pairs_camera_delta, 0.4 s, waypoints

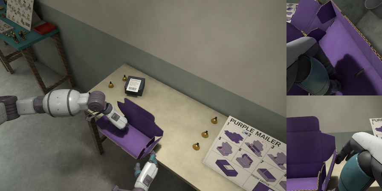R 9 315 961, -8 -19 98, 73 -68 -7, 49, tips 21 10 153, 22 106 155, 9 54 93. L -122 178 1152, 14 34 93, -82 -48 30, 0, tips 21 -44 154, 25 -63 154, 9 -56 79. Base. Camera 1809, 3 -66 -75

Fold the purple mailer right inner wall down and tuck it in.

R: position x=+8 y=+5 z=+2 grip=+1 thumb thumb_x=+0 thumb_y=+0 thumb_z=+0 index index_x=+0 index_y=+1 index_z=-1 middle middle_x=+0 middle_y=+0 middle_z=+0 | L: position x=-4 y=+6 z=+10 rotation rx=-3.0 ry=+3.6 rz=+0.4 thumb thumb_x=+3 thumb_y=-24 thumb_z=-8 index index_x=+4 index_y=+21 index_z=-10 middle middle_x=+0 middle_y=+1 middle_z=+0 | base forward=+0 left=+0 turn_left=+0.0
